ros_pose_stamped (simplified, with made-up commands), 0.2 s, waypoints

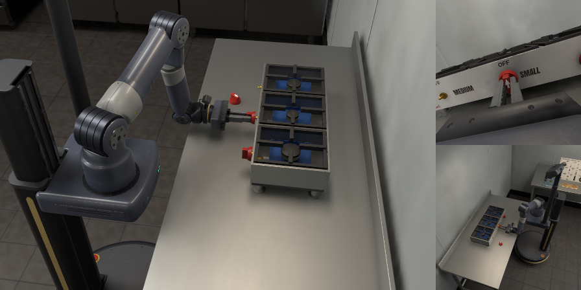R 421 362 76, 100 1 0, 1 -100 0, 12. Base. Camera 516 -898 1095, -12 73 -67, 99 15 0
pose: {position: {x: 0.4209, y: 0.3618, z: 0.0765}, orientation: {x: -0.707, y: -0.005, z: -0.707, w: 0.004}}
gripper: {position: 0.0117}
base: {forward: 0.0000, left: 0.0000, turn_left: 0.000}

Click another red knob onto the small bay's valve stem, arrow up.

pose: {position: {x: 0.4337, y: 0.3618, z: 0.0771}, orientation: {x: -0.706, y: -0.004, z: -0.708, w: 0.004}}
gripper: {position: 0.0000}
base: {forward: -0.0002, left: 0.0000, turn_left: 0.001}
